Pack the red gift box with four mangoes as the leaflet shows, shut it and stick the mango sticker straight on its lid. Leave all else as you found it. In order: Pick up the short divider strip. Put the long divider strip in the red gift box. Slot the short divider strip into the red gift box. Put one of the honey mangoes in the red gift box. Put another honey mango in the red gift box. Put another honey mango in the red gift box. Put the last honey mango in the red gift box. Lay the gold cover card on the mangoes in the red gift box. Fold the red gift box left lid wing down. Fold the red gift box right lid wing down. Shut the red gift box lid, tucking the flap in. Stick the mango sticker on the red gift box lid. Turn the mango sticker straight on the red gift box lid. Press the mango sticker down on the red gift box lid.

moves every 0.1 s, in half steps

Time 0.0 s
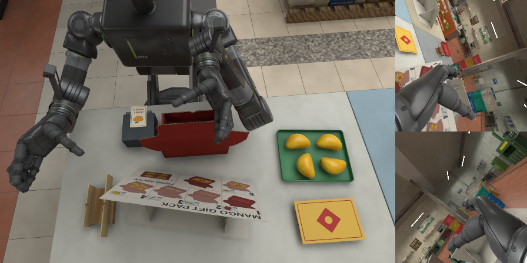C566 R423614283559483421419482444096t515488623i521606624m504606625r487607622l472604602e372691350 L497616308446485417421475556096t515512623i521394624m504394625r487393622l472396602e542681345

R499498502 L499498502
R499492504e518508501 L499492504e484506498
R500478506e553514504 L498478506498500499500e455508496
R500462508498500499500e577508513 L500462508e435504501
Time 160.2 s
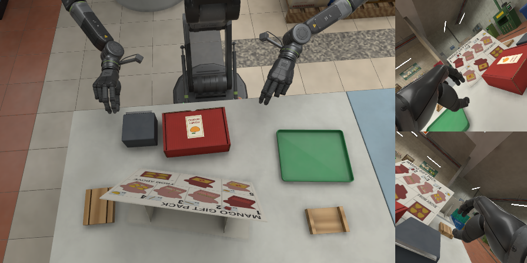C566 R423682353505557418504418443040t515519624i523575626m506575625r490540566l479539560e376642463 L552681361475582448536558573040t515481624i524425626m506426625r490460566l479461559e638648448

hold
hold
L501500498
hold
L501500498
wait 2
L502500501
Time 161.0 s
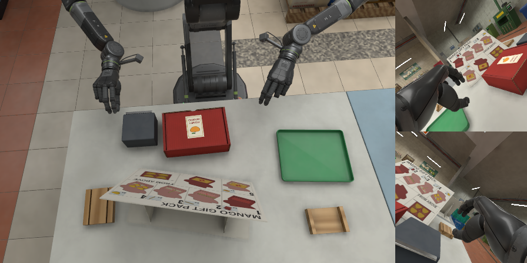C566 R423682353505557418504418443040t515519624i523575626m506575625r490540566l479539560e376642463 L552681360474582448536558573040t515481624i524425626m506426625r490460566l479461559e638648448

R507500498t500504500i500494500m500495500 L496500500501500503500t500495500i500507499m500505500e498496493
R520502499500498500500 L484502498505500504500
R540504500502494501500t500505500i500494500m500495500 L463504495507500509500i500506500m500505500
R562508500504490501500t500504500i500496500m500495500 L443508494512498513500t500496500i500504500m500505500
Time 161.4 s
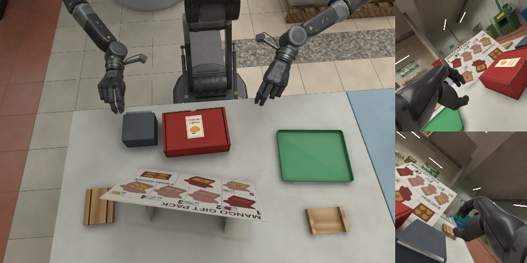C566 R429683353507558419506419442030t515524625i523568626m506569625r490540566l479539560e377645462 L547682360471582452533556576029t515476624i524432625m506431625r490460566l479461559e636649445

R584512499506488500500t500504500 L423512495517498517500i500504500m500505500
R601516499508486501500t500503499i500497499m500498499e523554472 L407512493519498522500t500496500i500505500m500505500
R611516499508484501500t500509498i500494499m500496499r500501498l500500498e530556464 L398514492523498525500t500496500i500505500m500505500
R614516498507482503500t500502500i500499500m500499500r500501500l500501500e534556459 L397516491523498525500t500496500i500505500m500505500
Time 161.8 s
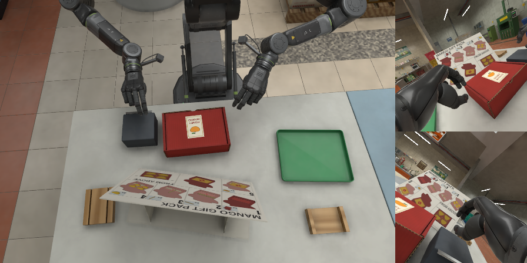C566 R450686353515562423513422439019t515530623i523563625m506565625r490540565l479539559e382656457 L526685358458583464524549584018t515471624i524438625m506438625r490460566l479461559e626656433

R609518500507482503500t500505499i500498499m500497499r500500499l500500499 L394516493523498524500t500496500i500505500m500505500
R596522501506486500500t500497501i500503501m500502501r500500501l500500501 L394516493523496524500t500496500i500505500m500505500e420536451
R575522500504490500500 L396514493523496525500t500496500i500505500m500505500e420532457
R553526501504492501500i500502501m500502501 L396516493523498525500t500496500i500505500m500505500
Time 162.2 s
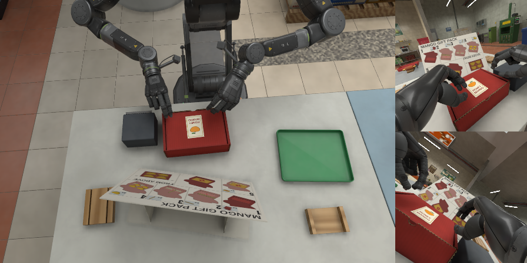C566 R469691352521566428519425437022t515529624i523566626m506566625r490540566l479539559e390667449 L503689357444579477514537592008t515467624i524444626m506444625r490460566l479461559e609664423

R532524501504494501500 L400518493521498523500t500496500i500506500m500505500
R512516502 L413518493518498521500t500496500m500505500
R505510504 L430524498515498516500t500496500
L453524500510498512500t500495500
